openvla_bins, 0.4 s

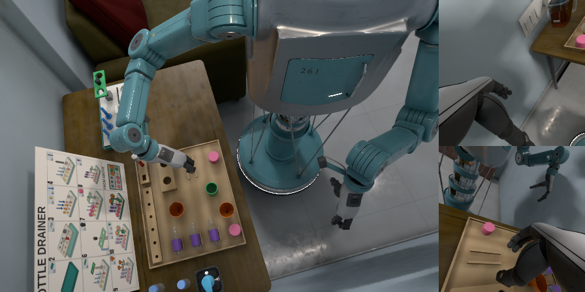R -128 61 933, 6 34 94, 95 28 -16, 50, tips 15 15 125, 24 79 125, 7 80 125. L 326 157 818, 7 11 99, -3 -99 12, 96, tips 15 12 123, 21 -106 124, 4 -106 125. Base. Camera 1717, -7 -39 -92

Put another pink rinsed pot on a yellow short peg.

185 188 101 138 122 106 133 128 128 128 128 128 128 128 128 128 128 128 128 128 128 128 255 128 128 128 128 128 128 128 128 128 128 128 128
